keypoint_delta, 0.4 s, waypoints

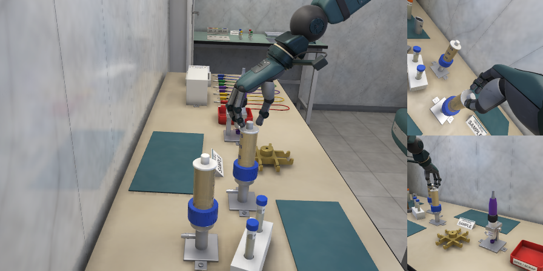R 116 292 735, 0 100 0, -98 0 -22, 26, tips 15 26 124, 21 67 125, 4 67 125. Base. Camera 514, 2 41 91, 100 -4 0

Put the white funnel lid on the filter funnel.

R525461506541499510457499492t500478501i500522501m500521500 B500500500
